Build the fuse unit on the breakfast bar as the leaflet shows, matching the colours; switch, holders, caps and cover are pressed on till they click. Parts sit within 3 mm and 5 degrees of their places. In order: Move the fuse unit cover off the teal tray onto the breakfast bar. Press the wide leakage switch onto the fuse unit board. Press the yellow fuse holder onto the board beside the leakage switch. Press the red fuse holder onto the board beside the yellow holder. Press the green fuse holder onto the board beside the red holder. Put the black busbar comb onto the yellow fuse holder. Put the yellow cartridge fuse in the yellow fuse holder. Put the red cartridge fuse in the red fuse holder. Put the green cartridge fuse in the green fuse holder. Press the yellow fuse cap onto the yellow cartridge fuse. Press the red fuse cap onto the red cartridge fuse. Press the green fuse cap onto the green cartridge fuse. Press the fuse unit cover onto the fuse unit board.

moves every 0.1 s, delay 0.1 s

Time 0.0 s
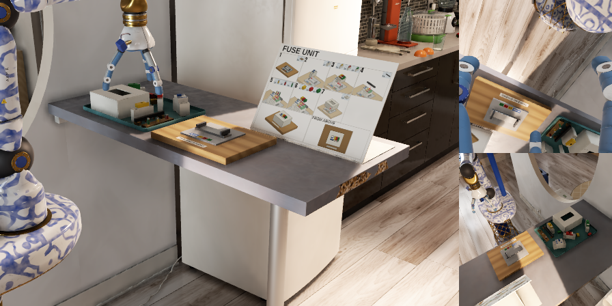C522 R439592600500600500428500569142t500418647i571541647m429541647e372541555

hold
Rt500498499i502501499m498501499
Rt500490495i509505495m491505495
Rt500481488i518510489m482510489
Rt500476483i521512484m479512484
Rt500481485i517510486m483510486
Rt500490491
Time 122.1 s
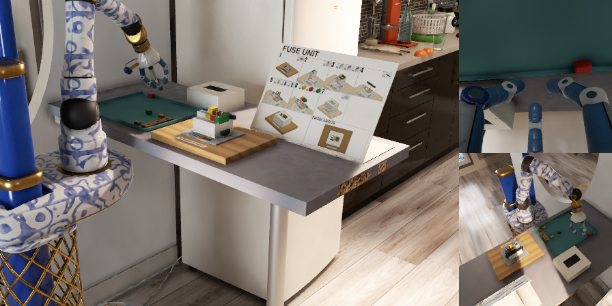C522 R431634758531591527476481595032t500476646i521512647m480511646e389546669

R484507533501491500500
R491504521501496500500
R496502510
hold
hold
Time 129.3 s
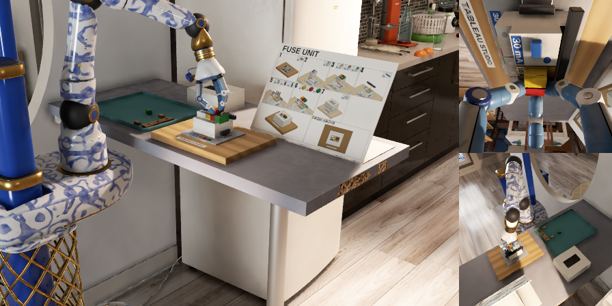C522 R490624652527592473593483533014t500480646i516510645m495504641e398542647

R501502500
R500499500
R500497500
R500496500t499510495i493487495
R500496500
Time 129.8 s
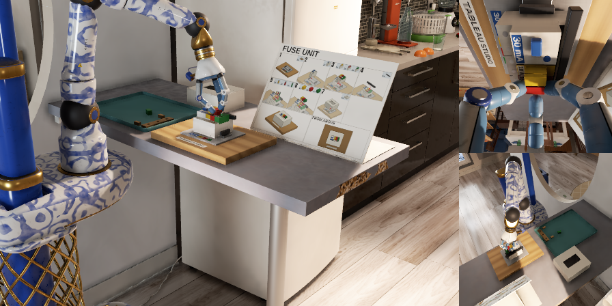C522 R490623652526592472593483533015t500479646i517509646m495504641e398542647

Rt499512495
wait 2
Rt500506497i495494497
Rt500500499i499500500
Rt500499500i501500500m499501500
Rt500499500i502501500m498501500
Rt500498500m497502500
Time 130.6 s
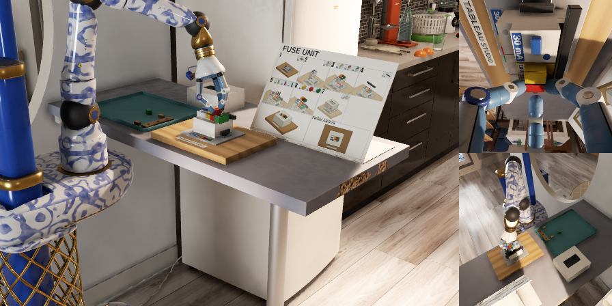C522 R490622652527592472593483533017t500478646i519510647m495504641e398542647

Rt500497500i502501500m497502501
hold
Rt500499500i502501500m495503502
Rt500501500m491505504
Rt500501500m490505504
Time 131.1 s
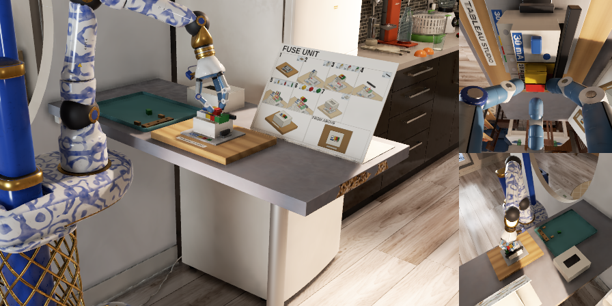C522 R490622652527592472593483533025t500475647i522512647m490507642e398542647

R500496500t500498500i502502500m490505504
R500489500t500498500m493504502
R494485507500499500500m495503501
R483485519500496501500
R471493533502490503500t500501500i497498499m501499500
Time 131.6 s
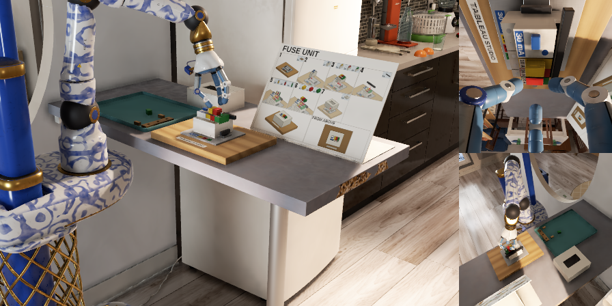C522 R487617655527592473592483535037t500474647i524514647m478513646e396541643

R462504542504482505500t500505498i492496497m506496498
R458512547505476507500t500501500i498499499m500499500
R457516549505473509500t500504499i495497498m504497498e497501482
R457518549504473509500t500500501i502501501m498501501e501500491
R457518549504473510500t500502500i498498500m503499500e502500500
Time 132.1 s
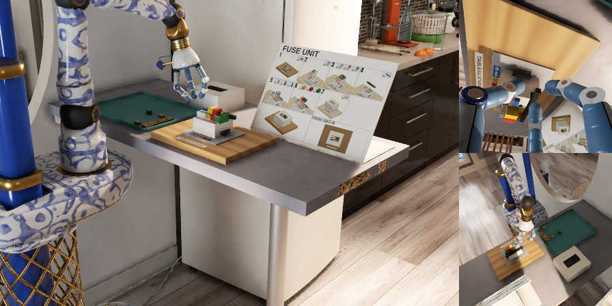C522 R468621677524596489575489565028t500477646i518511645m481511645e392541633

R456518549503473510500t500499501i502501502m498501502
R457518549502473510500m499501501
R458518549501473510500
R457518550500473511500i501501500
R459517547500475510500
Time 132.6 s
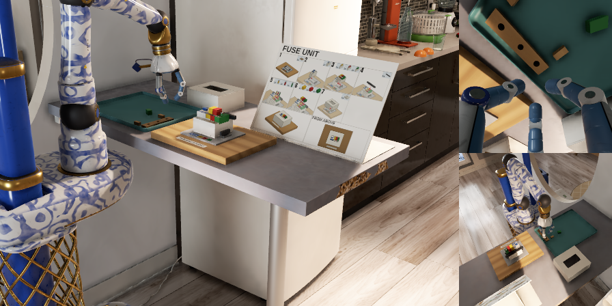C522 R443632706509600499533498595031t500477647i520511647m480512647e393541644

R464515543500479508500
R471512534500485506500
R480509524500492503500
R489505513
R496502505501499501500
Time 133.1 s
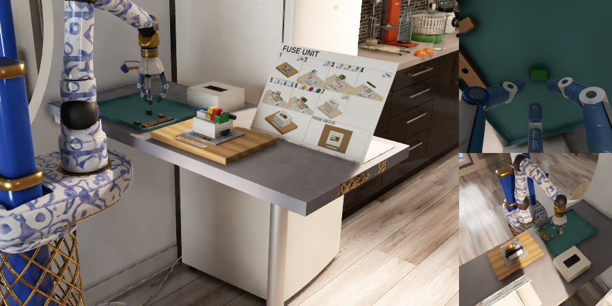C522 R429638722501600499510501599031t500477647i520512647m480512647e392542656

hold
hold
hold
R500505499
R500510499
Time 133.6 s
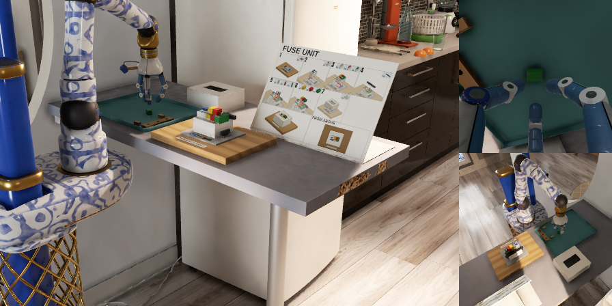C522 R429639722500600500510500600031t500477647i520512647m480512647e392543657

R499516499
R499518500t500503500i498499500m502498500
R500515499t500502499i498499499m502499499
R500509500t500506498i493496497m507496497
Rt500503500i500499500m503498500
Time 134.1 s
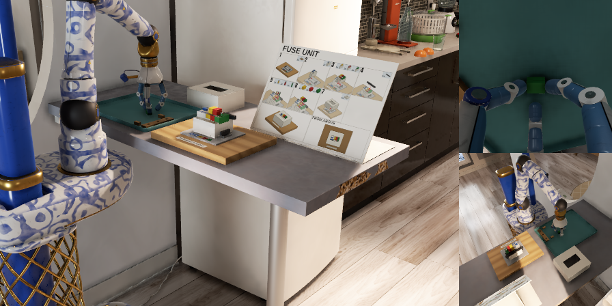C522 R429646722500600500510500600026t500479646i519511646m482510646e392543661

R500501500t500503499i496497499m504498499
Rt500507497i492494496m507496497
Rt500510495i487491493m510494494
Ri488491494
Ri490489495
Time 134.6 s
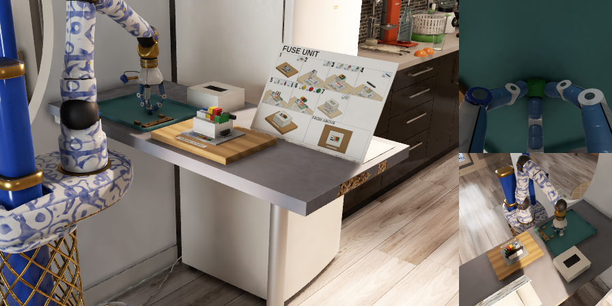C522 R429646722500600500510500600015t500481645i515513645m492504641e392543661

R500499500i492488495m502499499
R500495500
R501488499
R506480493500501500500i493487495
R513473485500503500500
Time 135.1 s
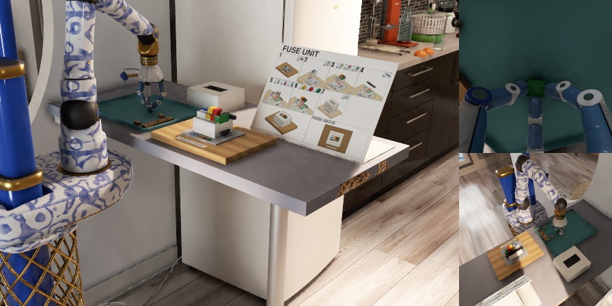C522 R430642721500600500510500599015t500481645i515512645m493504641e392543658

R525473472500510500500
R536476460500517500500i492486494m501500500
R541479453499522500500
R543481451499524500500
R544483451499525500500
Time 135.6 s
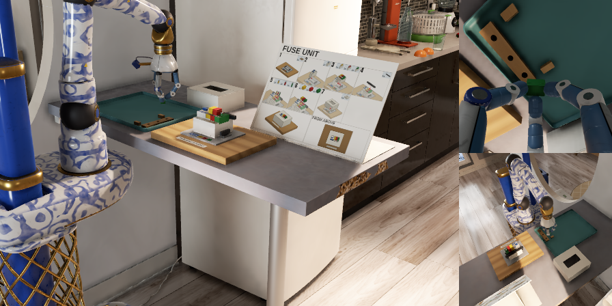C522 R448629701500600501540500592015t500481645i516511646m494504641e394541644

R544483451499525500500
R544484451499525500500
R544484451499525500500
R545483450499525500500
R545483450499526500500
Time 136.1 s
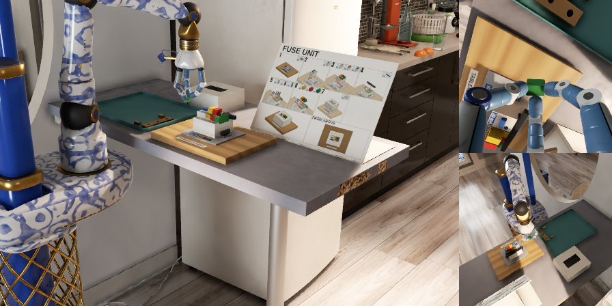C522 R469621677499600501573500568015t500481645i516511646m494504641e395541643

R545484450499526499500i493486494e520505532
R544486451499524499500e528509535
R541490455499519499500
R535497461499514499500
R521507477499508499500
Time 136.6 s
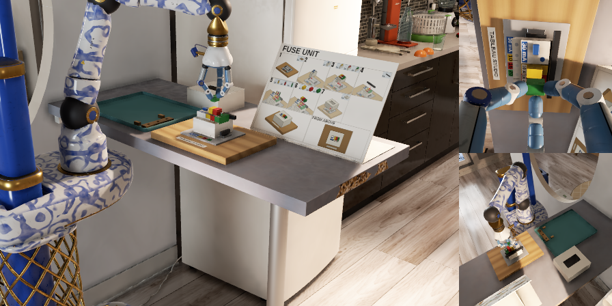C522 R492614650499600501595501532015t500480646i517510646m494504641e412546659

R507513492
R501510499
hold
hold
hold
